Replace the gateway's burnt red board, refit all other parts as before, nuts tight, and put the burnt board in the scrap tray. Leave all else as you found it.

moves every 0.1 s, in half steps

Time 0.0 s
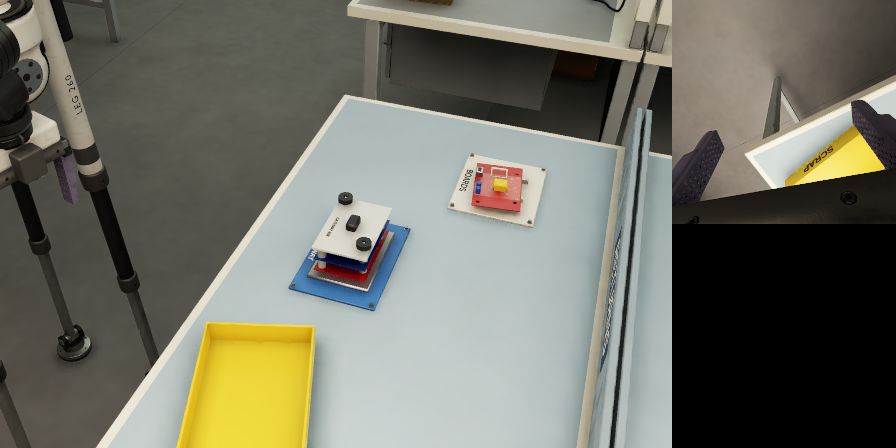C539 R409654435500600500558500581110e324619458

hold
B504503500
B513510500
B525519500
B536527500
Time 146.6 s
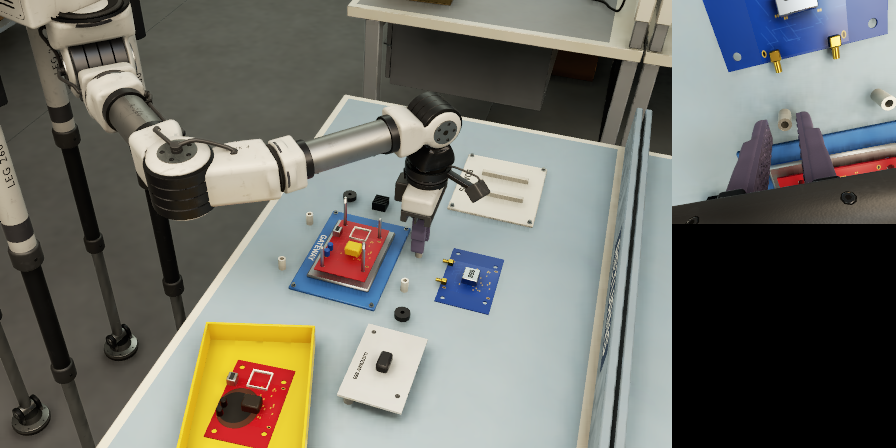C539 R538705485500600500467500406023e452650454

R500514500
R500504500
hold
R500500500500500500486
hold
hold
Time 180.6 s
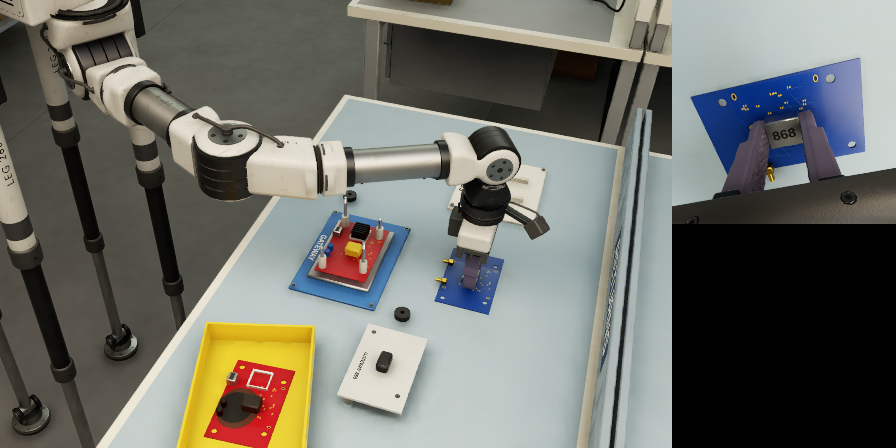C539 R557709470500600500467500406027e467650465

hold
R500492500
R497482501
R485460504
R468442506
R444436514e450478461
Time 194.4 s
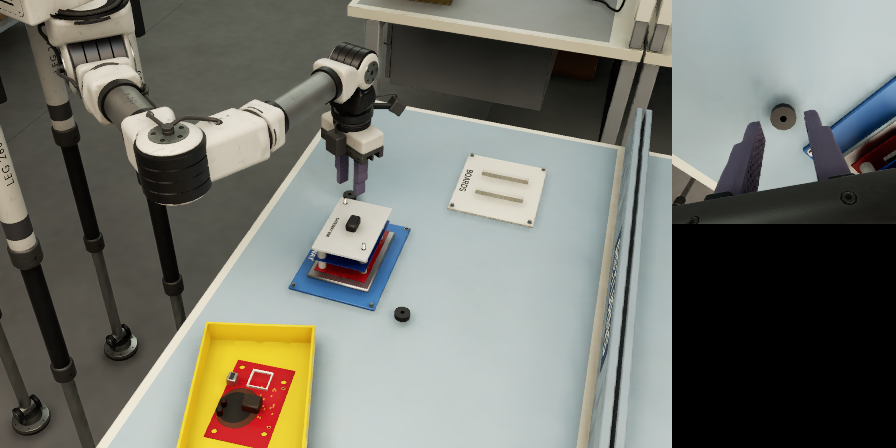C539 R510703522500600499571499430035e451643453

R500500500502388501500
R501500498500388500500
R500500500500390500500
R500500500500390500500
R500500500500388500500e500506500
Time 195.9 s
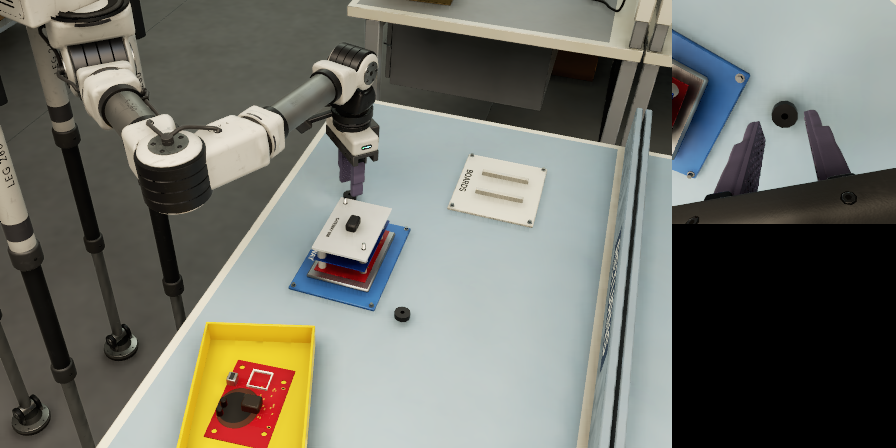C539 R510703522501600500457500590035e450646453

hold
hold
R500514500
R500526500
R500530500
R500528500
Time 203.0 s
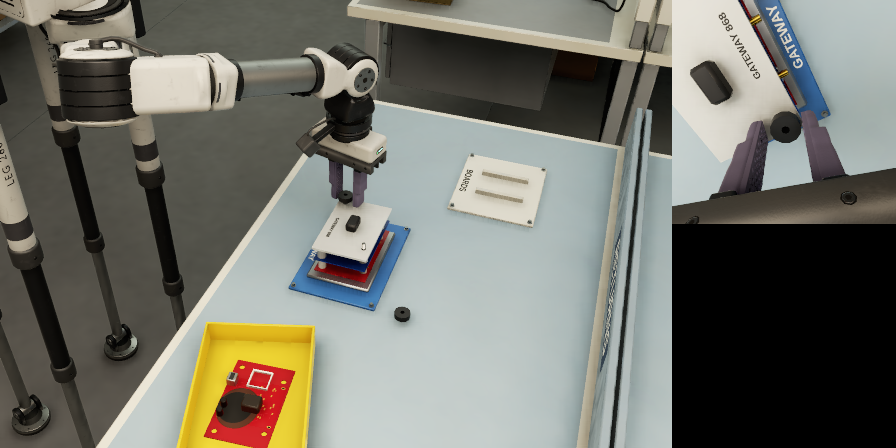C539 R508692498500600500417500555031e432614452

hold
hold
R500500500500456500500e500522491
R498500499500412500500
R498500499500394500500
R500500500500392500500
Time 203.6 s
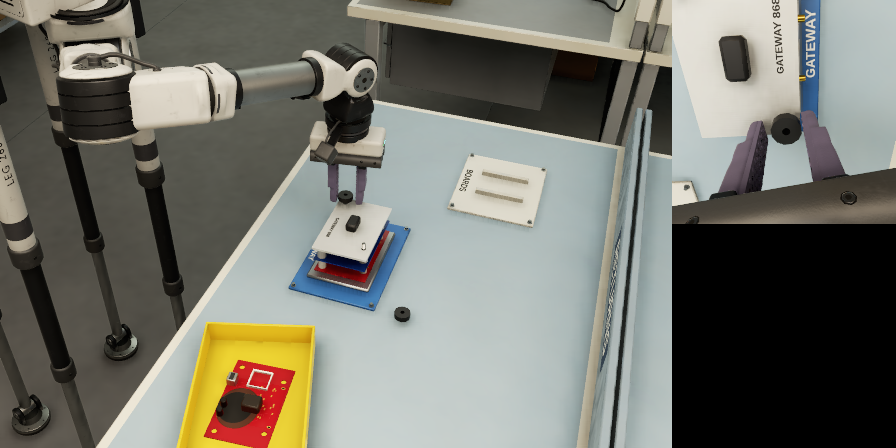C539 R508692498500600500400500507031e432620450

R500500500500392500500
R500500500500394500500
R500500500500394500500
R500500500498392499500
R500500500498392499500
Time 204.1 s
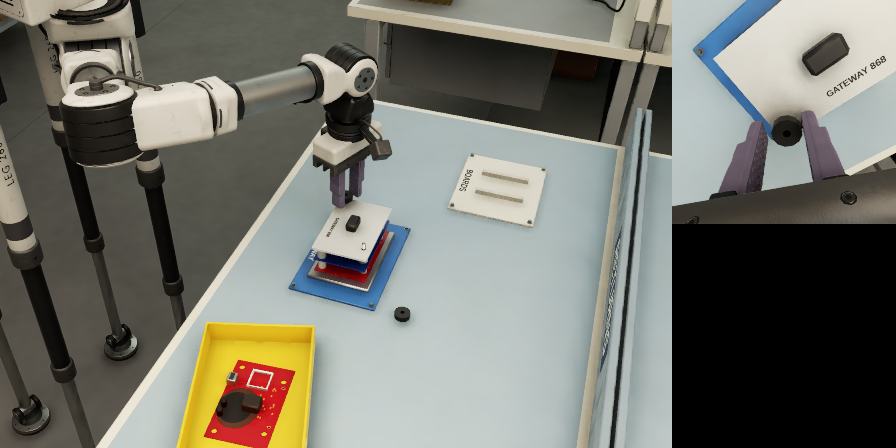C539 R508692498500600500441500419031e432626448

R500500500500392500500e503528495
R500500500500392500500
R500500500500392500500
R500500500500392500500
R500500500500394500500
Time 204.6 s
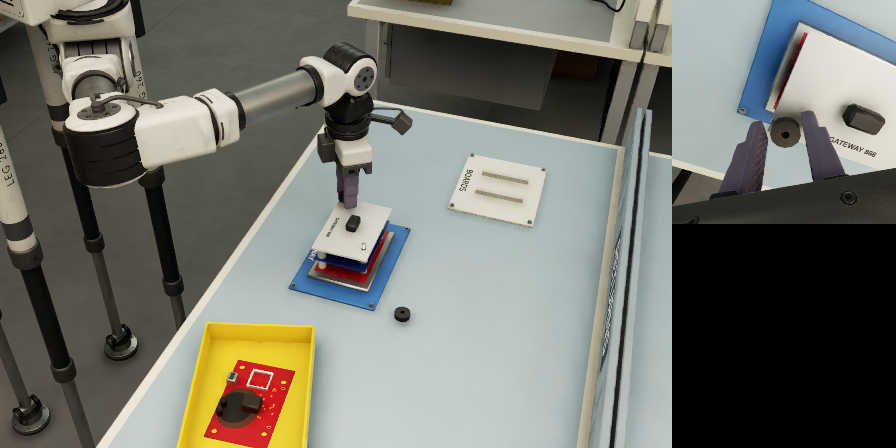C539 R508692498500600500537500407031e433632446

R500500500500394500500
R500500500500392500500
R500500500500392500500e502524496
R500500500500392500500
R500500500500392500500
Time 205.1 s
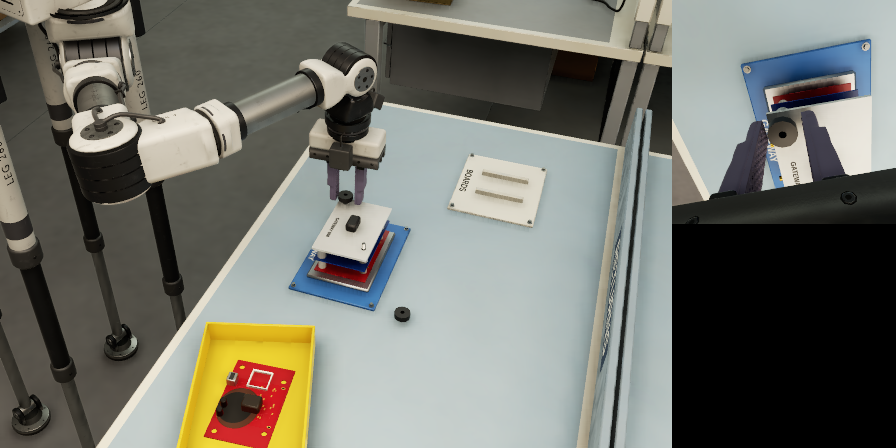C539 R508692498500600500598500481031e433638446

R500500500498392499500
R500500500500392500500
R500500500499392502500
R500500500499394502500
R500500500500394500500e501520498
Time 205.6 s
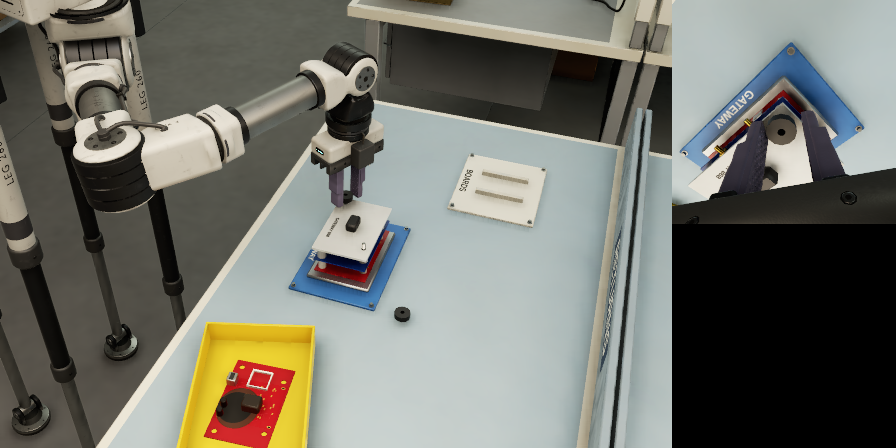C539 R508691498500600500569500573031e434640446

R500500500500392500500
R500500500500392500500
R500500500500392500500
R500500500500398500469
R500500500500432500500
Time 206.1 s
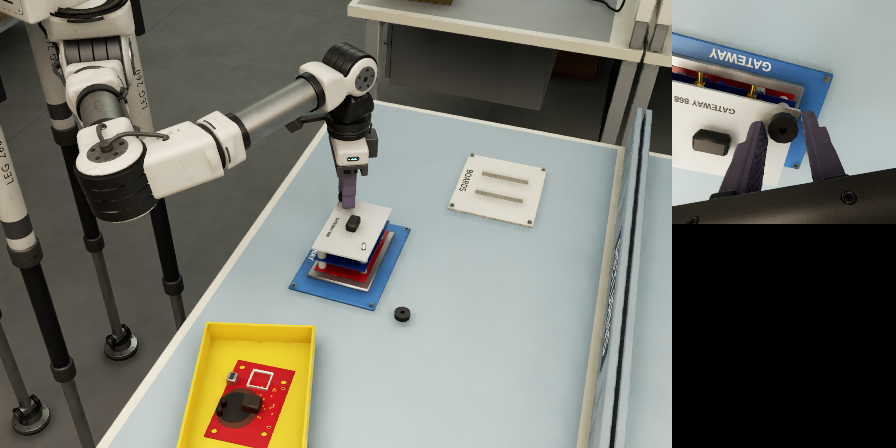C539 R508691498500600500486500599031e434644446

R500500500500468500500
R500500500500488500500
R500500500500504500500
R500500500500546500500
R500500500500586500500e498498499
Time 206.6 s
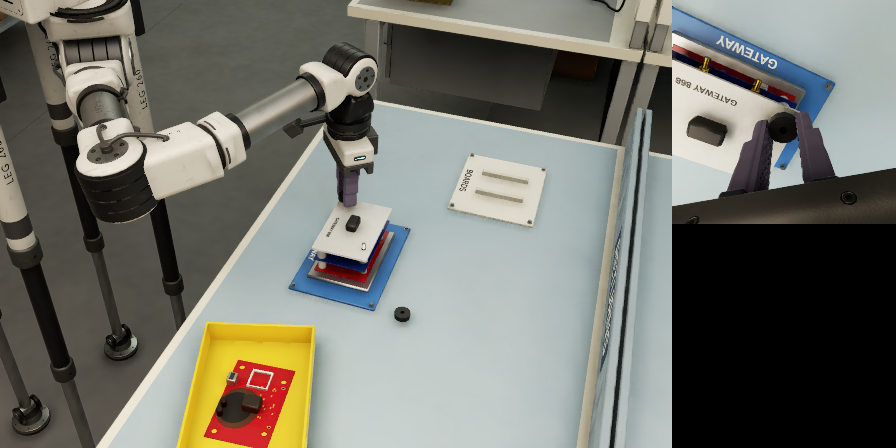C539 R508691498500600500468500595022e434644446

R500500500500604500500
R500500500500608500500
R499500502500610500500
R501500503500608500500
R501500503500608500500
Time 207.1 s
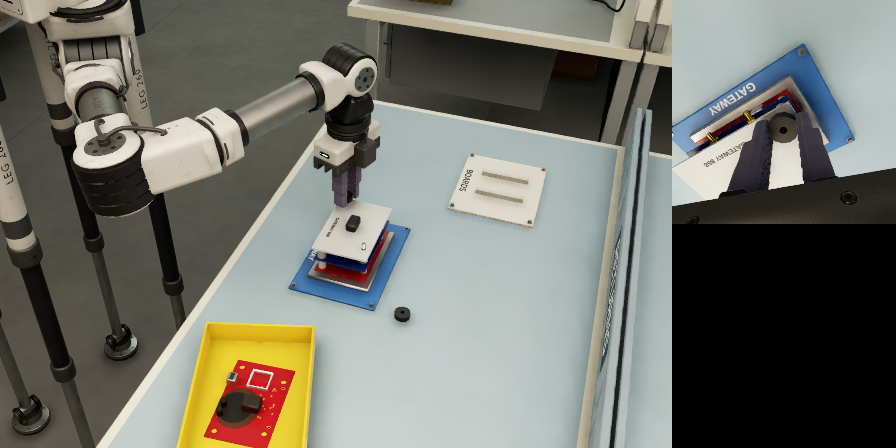C539 R508691498500600500561500579022e434641446

R501500503500608500500
R500500504500608500500
R502500505500608500500
R502500505501608498500
R504500504501610498500
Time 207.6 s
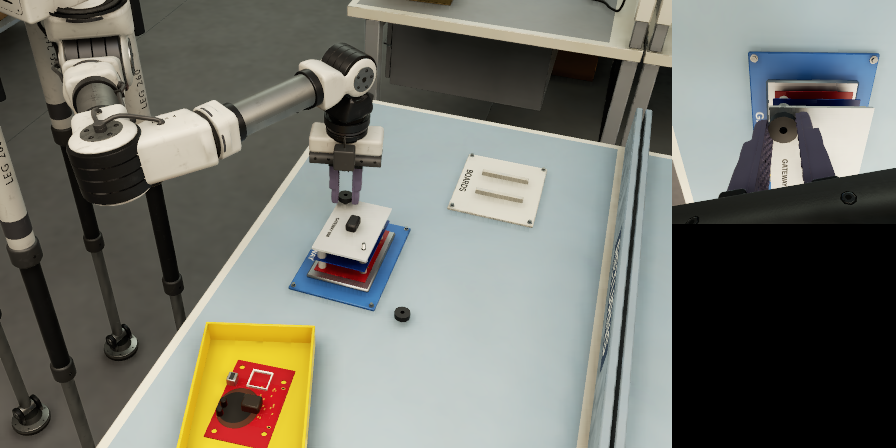C539 R507692497500600500598500481022e433637446

R504500504501610498500
R506500505501608498500
R506500505501608498500
R507500504501608498500
R507500504501608498500e500484504
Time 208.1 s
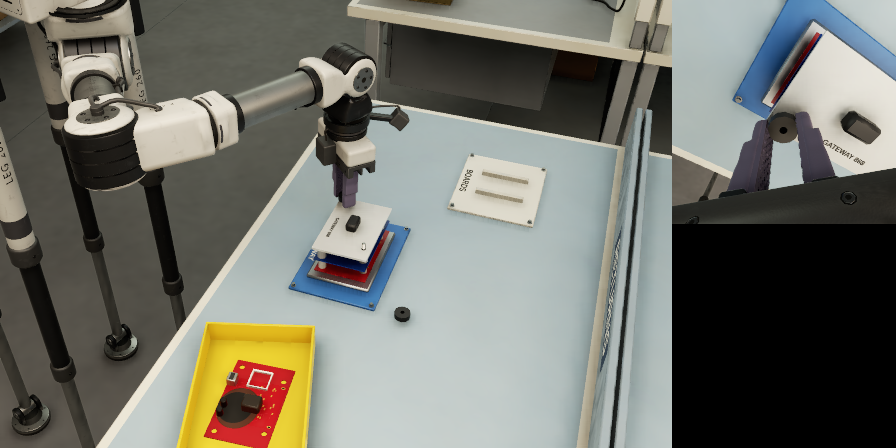C539 R507692498499600500535500406022e432632446

R507500504499610497500e500484504
R508500502499610497500e502482505
R508500502499608497500e502478505
R508500502499608497500
R509500500498608499500
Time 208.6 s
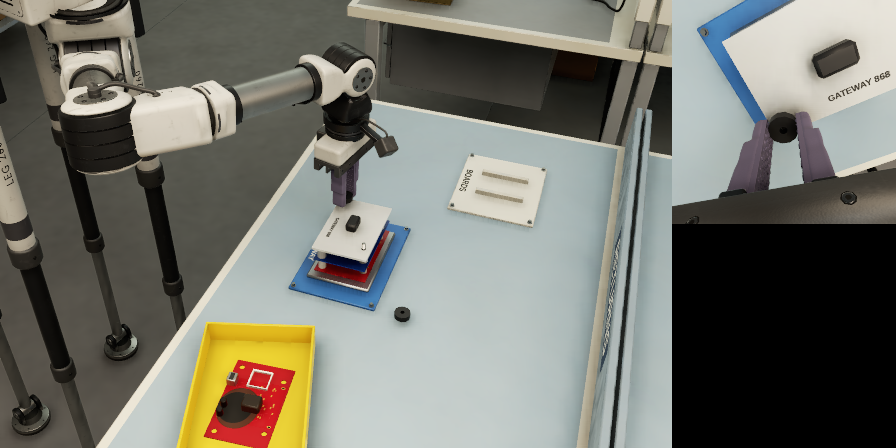C539 R507692498500600500439500421022e432627447

R507500499498610499500
R507500499498610499500
R507500499498608499500
R505500498498608499500
R505500498498608499500e500474509
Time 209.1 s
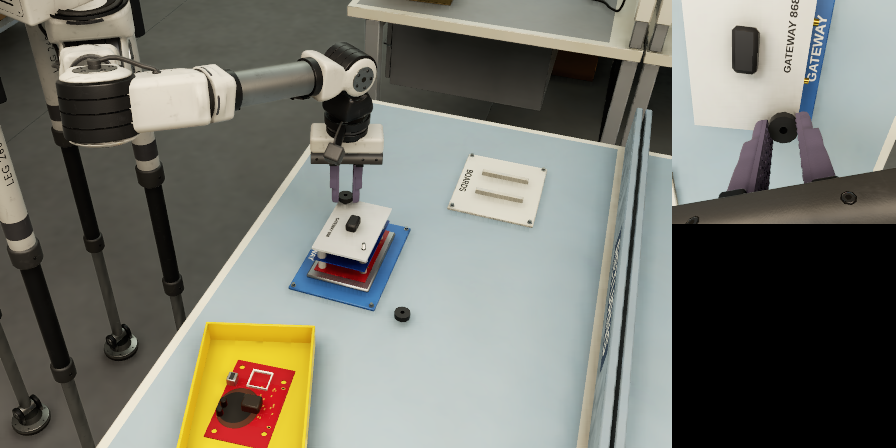C539 R507692498500600500400500510022e432619450

R505500498498602499510
R503500499498564499508
R503500499498524499500
hold
hold
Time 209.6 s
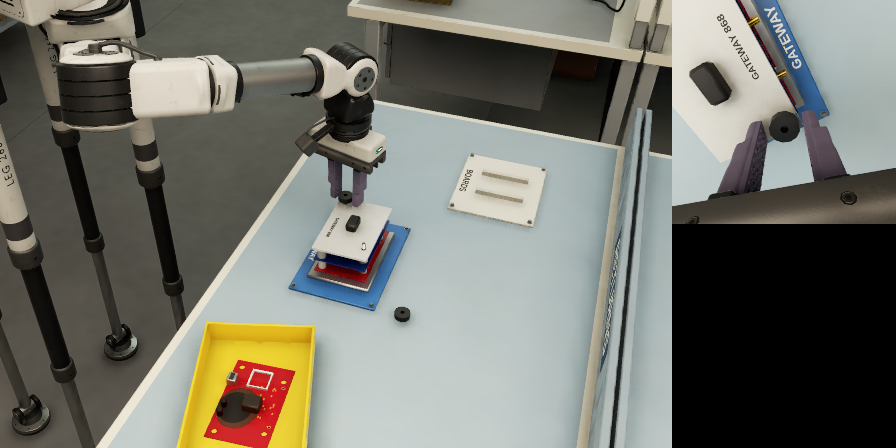C539 R508692498500600500417500556032e432615451

hold
hold
hold
hold
hold
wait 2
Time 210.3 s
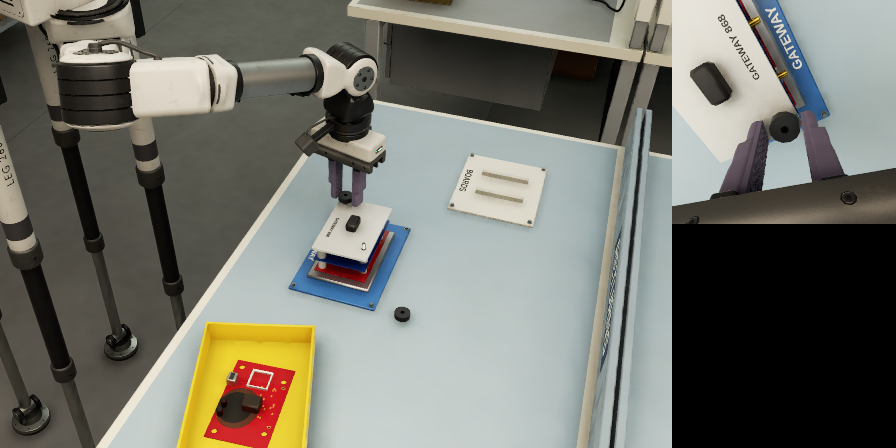C539 R508692498500600499417500556030e432615451

R500500500500456500500
R500500500500410500500
R500500500500392500500
R500500500500392500500
R500500500500392500500e501534489
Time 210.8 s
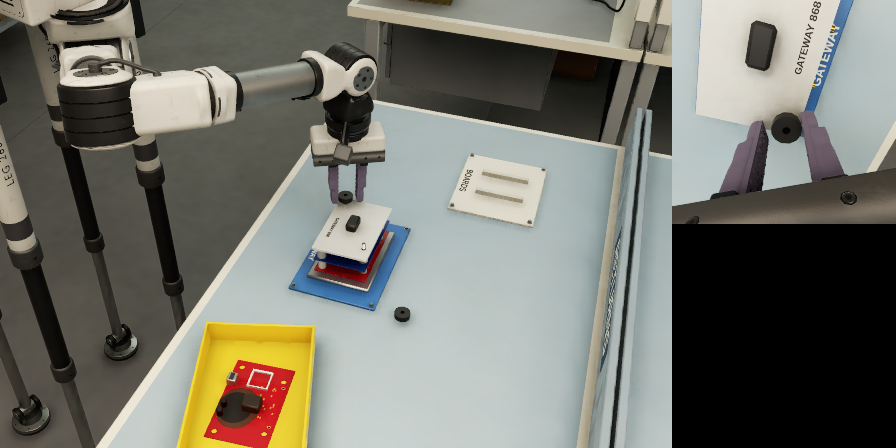C539 R508692498500600500403500476030e432621449

R500500500500392500500
R500500500500394500500
R501500498500394500500
R500500500500392500500
R500500500500392500500
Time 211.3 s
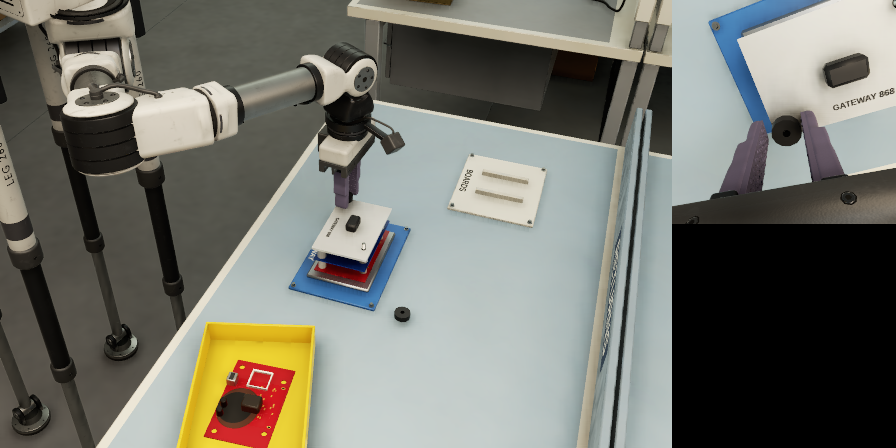C539 R508692498500600500458500409030e432628447

R500500500500392500500
R500500500500392500500
R500500500500392500500e505524498
R500500500498392499500
R500500500500392500500
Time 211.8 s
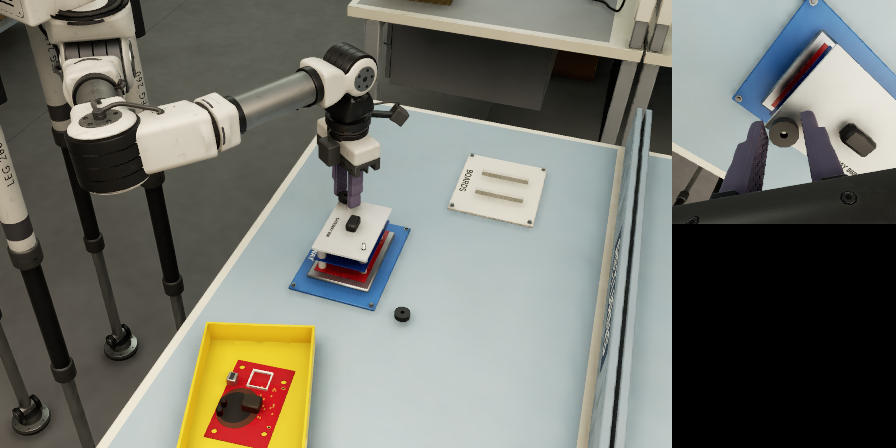C539 R508692498501600500563500422030e433634446

R500500500500392500500
R500500500500392500500
R500500500500392500500
R500500500500392500500
R500500500500392500500
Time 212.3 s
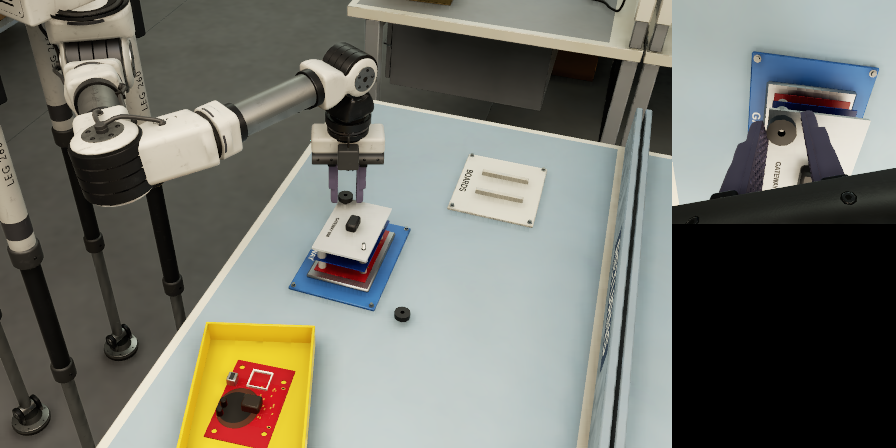C539 R508691498500600500599500512030e433638446

R500500500500392500500e504518500
R500500500500392500500
R500502500500394500500
R500502500498392499500
R500500500498392499500
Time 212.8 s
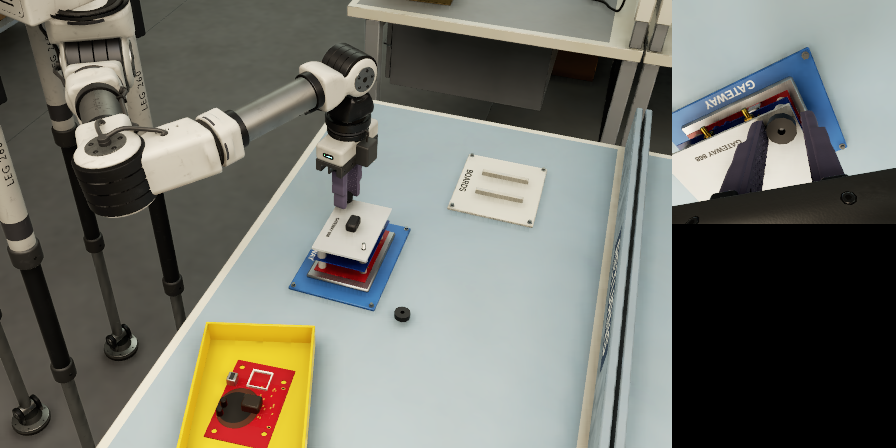C539 R508692498501600500543500590030e434642446

R500500500500392500500
R500500500499392502500e503518499
R500500500500398500470
R500500500500432500500
R500500500500468500500
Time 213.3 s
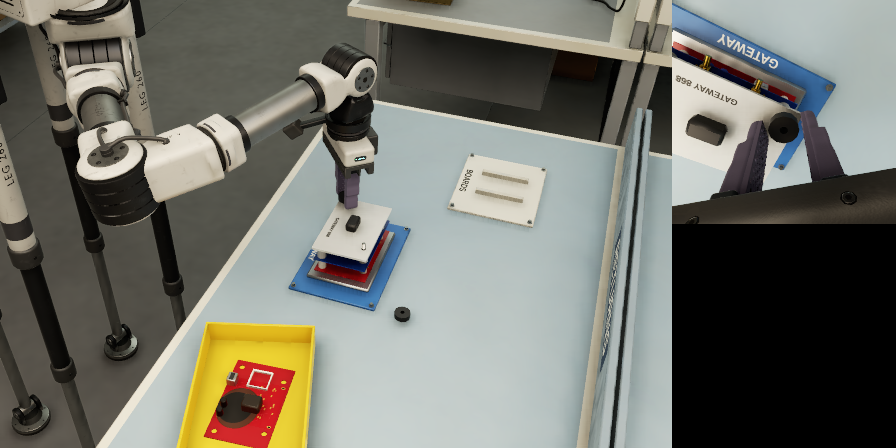C539 R508692498500600500464500593030e434645446

R500500500500488500500
R500500500500504500500
R500500500500546500500
R500500500500586500500
R500500500500604500500
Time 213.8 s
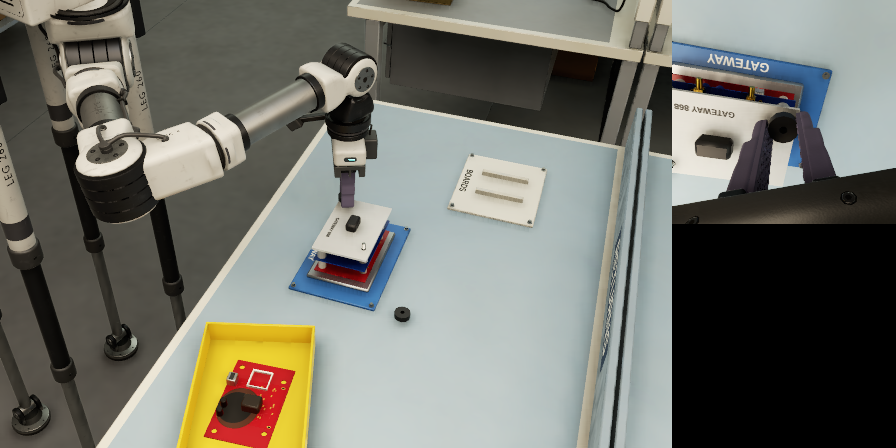C539 R508692498500600500493500600022e434644446

R500500500500608500500
R499500502500610500500
R499500502500610500500
R501500503500608500500
R500500504500608500500e502494501
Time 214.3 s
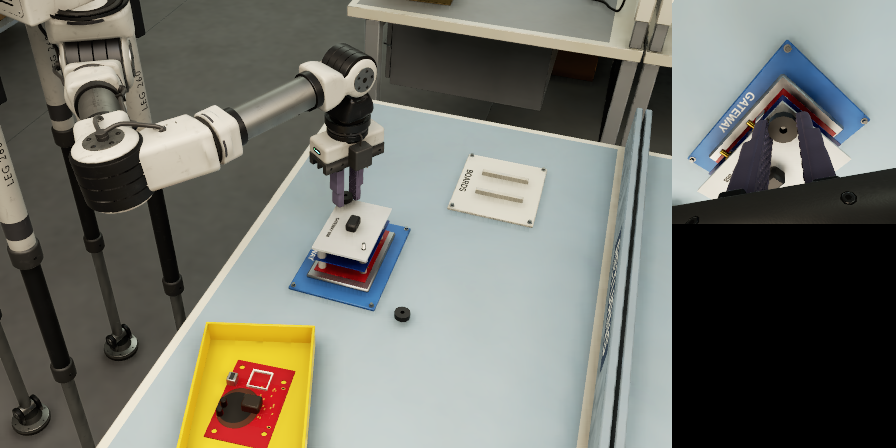C539 R507692497500600500587500550022e433640446

R502500505500608500500
R502500505500608500500
R502500505500610500500
R504500504500610500500
R504500504501608498500
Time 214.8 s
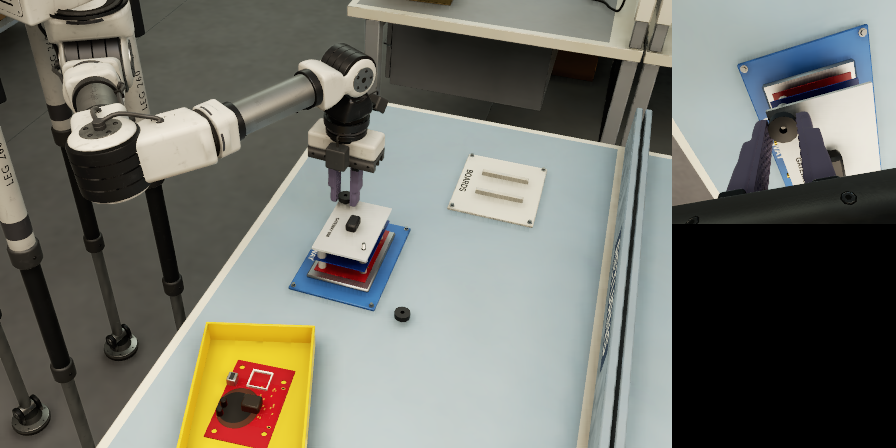C539 R507692497500600499592500461022e433637446

R506500505501608498500
R506500505501608498500
R507500504501610498500
R507500504501610498500
R507500504501610498500
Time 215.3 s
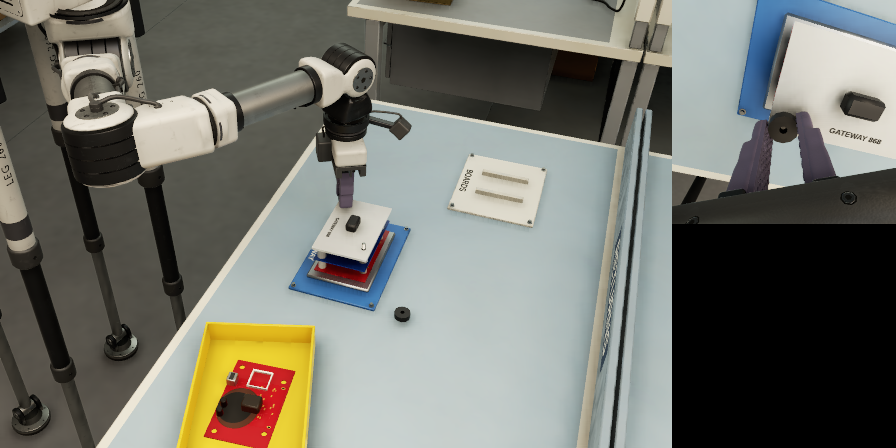C539 R507692498499600500506500400022e432631446

R508500502501608498500e502482505
R508500502499608497500e502482505
R508500502499610497500e502480505
R509500500499610497500e502478505
R509500500499608497500
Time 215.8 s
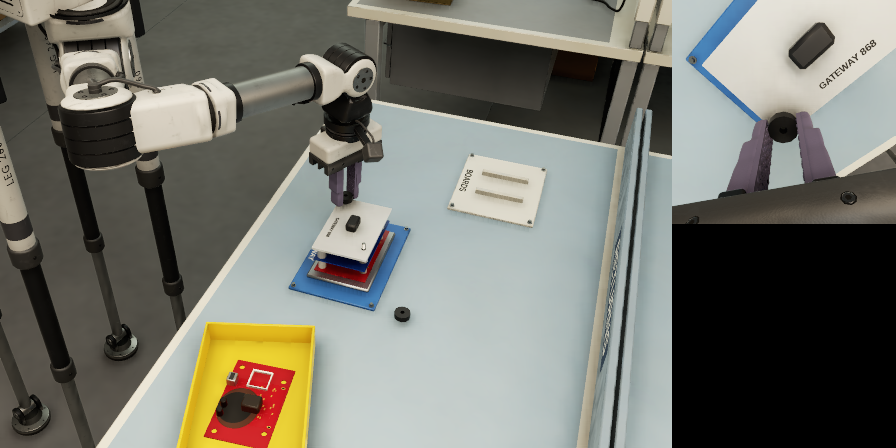C539 R507692498500600500418500443022e432626448

R507500499498608499500
R507500499498608499500
R505500498498610499500
R505500498498610499500
R505500498498602499510
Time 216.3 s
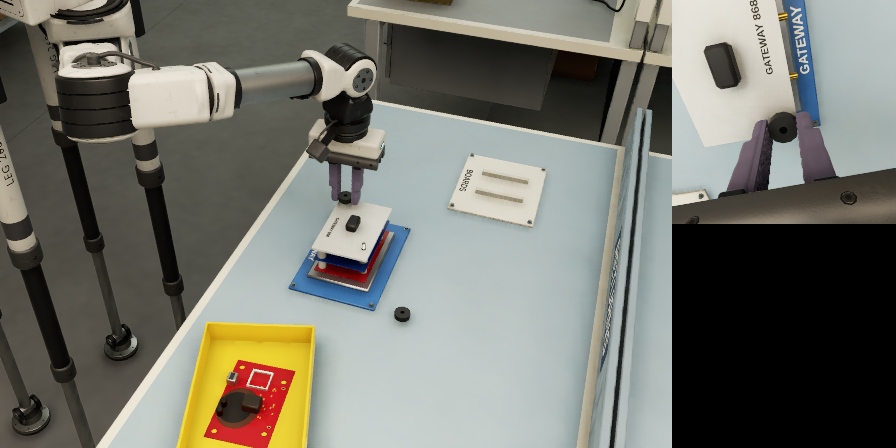C539 R507692498500600501408500539022e432619450

R503500499498564499508
R503500499
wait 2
R500500500500500500500
R500500500
hold
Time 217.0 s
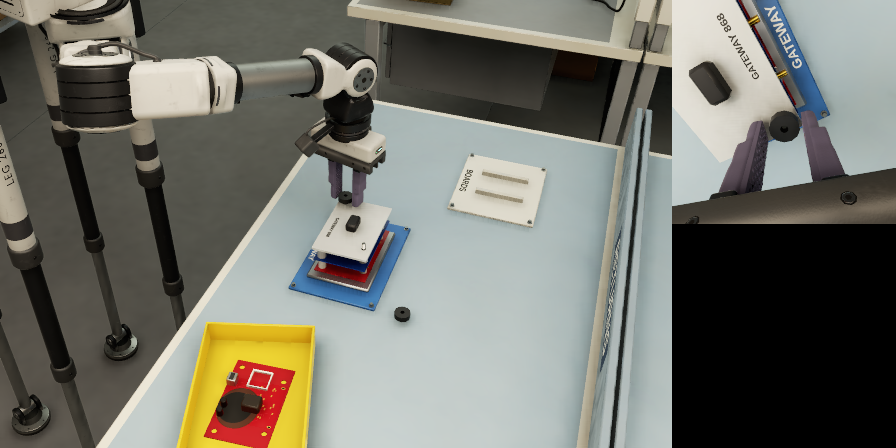C539 R508692498500600500417500556030e432616451

hold
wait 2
R500500500500456500500e501520494
R500500500500410500500
R501500498500394500500
R501500498500392500500
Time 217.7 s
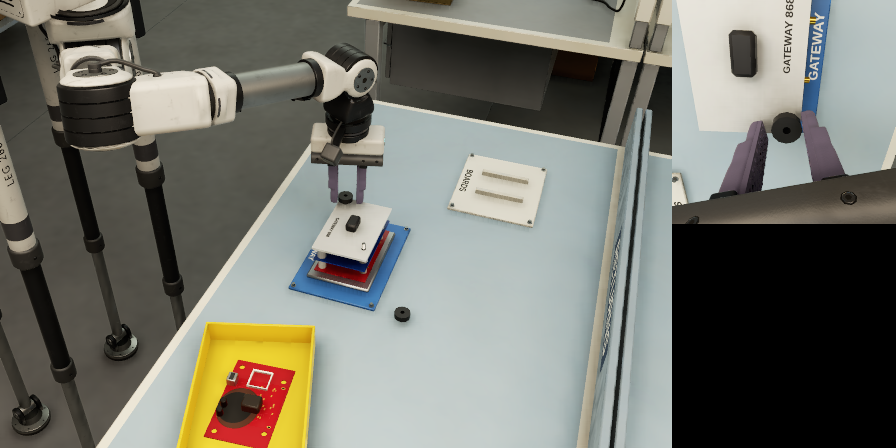C539 R508692498500600500400500497030e432621449

R500500500500392500500
R499500502498392499500
R498500499498392499500
R500500500500392500500e502532492
R500500500500394500500
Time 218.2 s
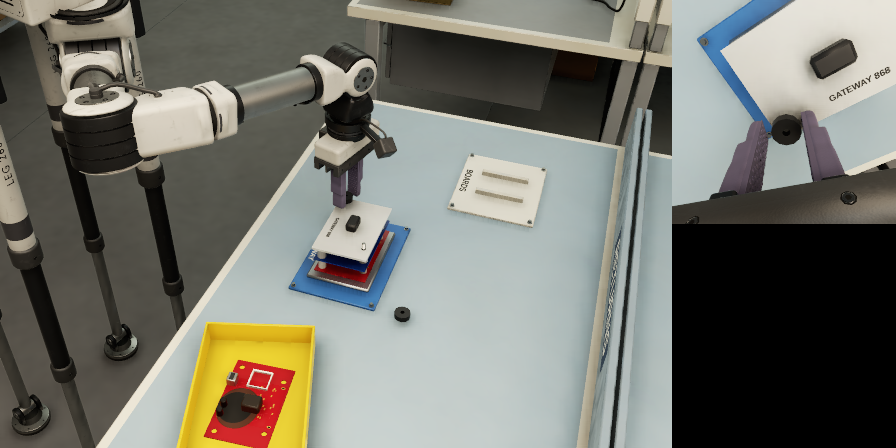C539 R508692498500600500441500419030e432628447

R500502500500394500500
R500500500499392502500
R500500500500392500500
R500500500500392500500
R500500500500392500500
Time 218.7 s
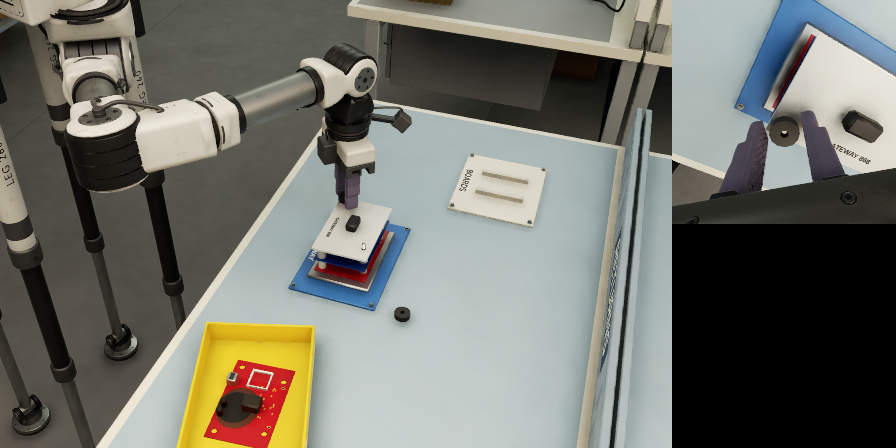C539 R508692498500600500546500411030e433633446

R500500500500392500500
R500500500500392500500
R500500500500392500500e504520500
R500500500500392500500
R500500500500392500500
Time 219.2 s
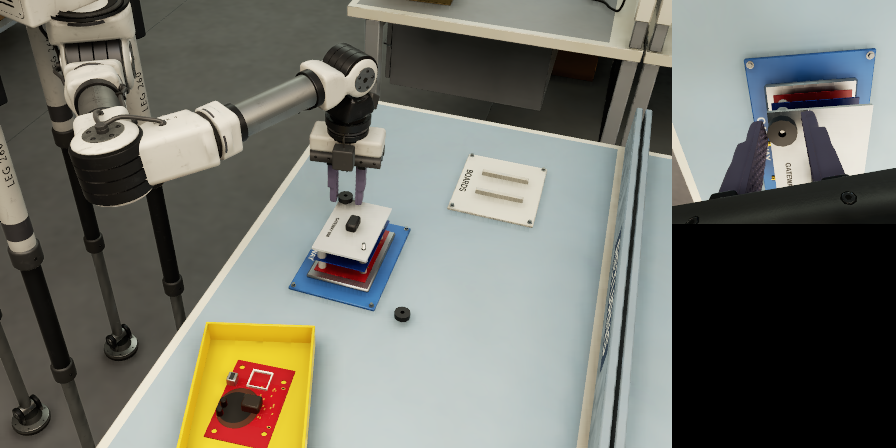C539 R508692498500600500600500492030e433638446

R500500500500392500500
R500502500500392500500
R500500500500392500500
R500500500500392500500
R500500500500392500500
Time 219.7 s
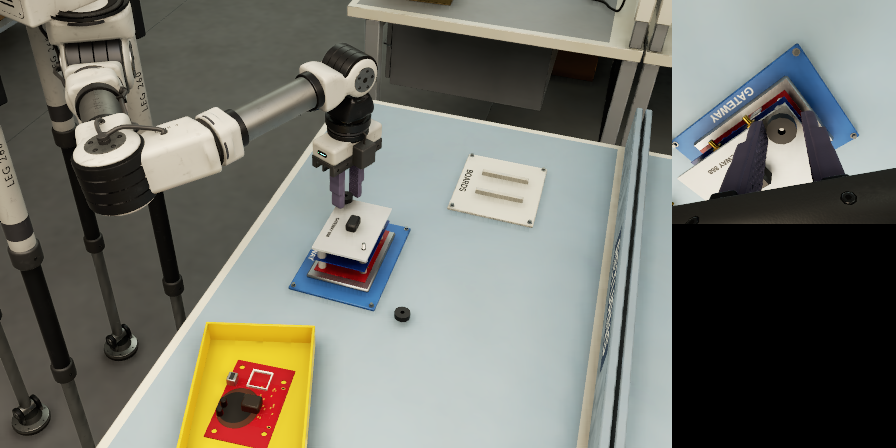C539 R508692498500600500560500580030e434641446

R500500500500392500500
R500500500500392500500
R500500500500392500500
R500500500498400499470e504516500
R500500500498432499500
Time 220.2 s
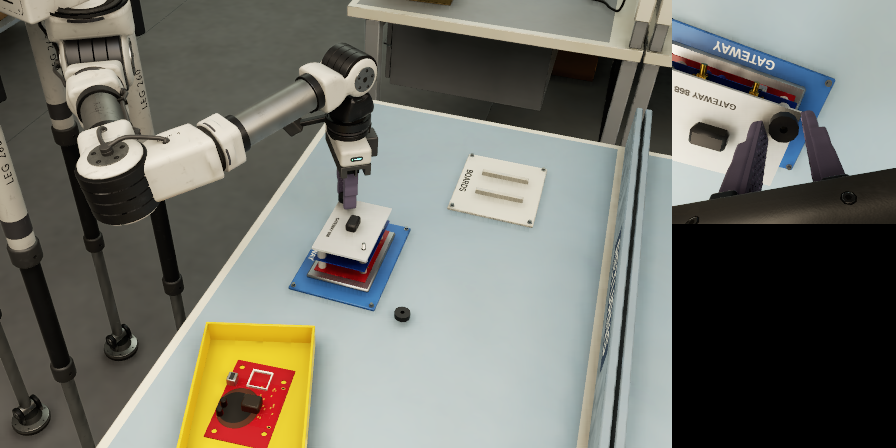C539 R508691498501600500470500595030e434645446

R500502500500466500500
hold
R500498500500506500500
R500498500500546500500
R500498500500586500500
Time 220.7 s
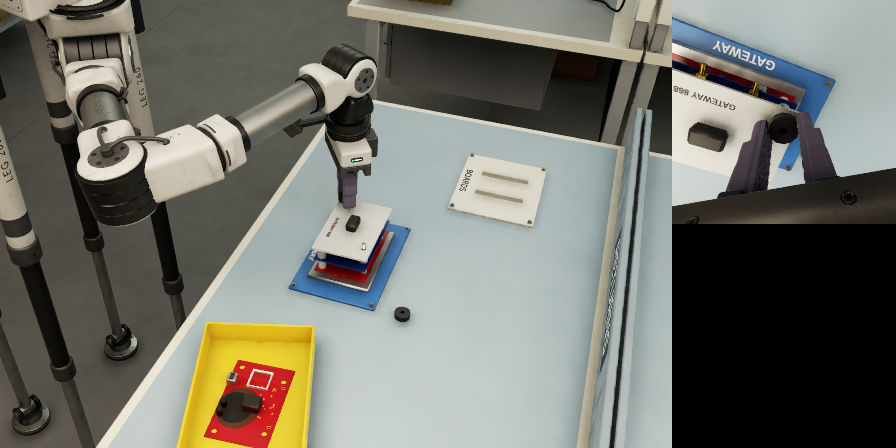C539 R508692498500600500484500599023e434645446

R500498500500604500500
R500498500500608500500
R501498503500610500500
R501498503500610500500
R501498503500608500500
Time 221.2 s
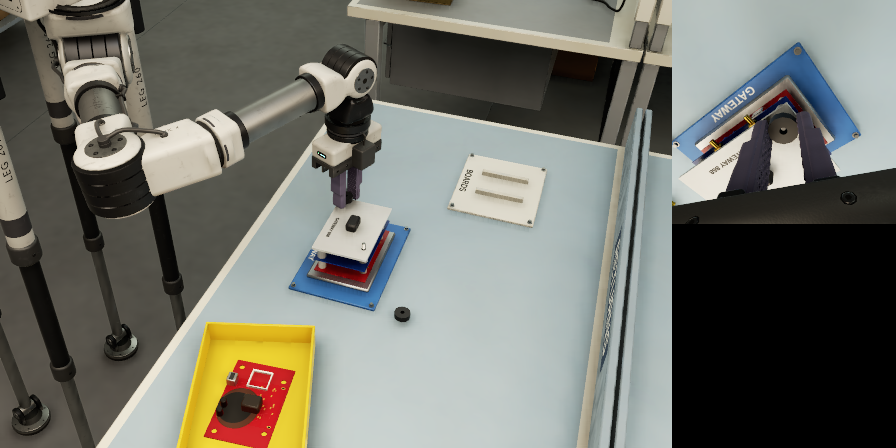C539 R507692498500600500575500566023e434642445

R501498503500608500500
R503498504500608500500
R503498504500608500500
R503498504500610500500
R504498504500610500500
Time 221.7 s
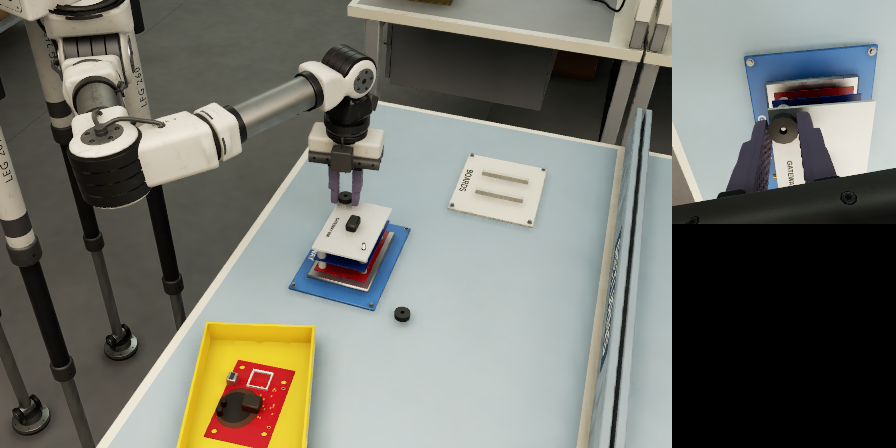C539 R507692498500600500596500471023e433638446

R504498504501608498500
R504498504501608498500
R506498505501608498500
R507498504501610498500
R507498504501610498500
